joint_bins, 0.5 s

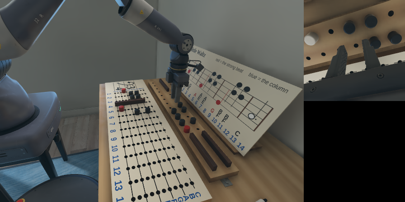R joints -6 60 61 0 60 7, 629 64 51, -1 0 -100, -1 -100 0, 30. Torso joints 506. Base. Camera 359 -481 383, 25 83 -50, 96 -28 1

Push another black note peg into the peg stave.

128 143 103 128 138 127 69 128 128 128 128
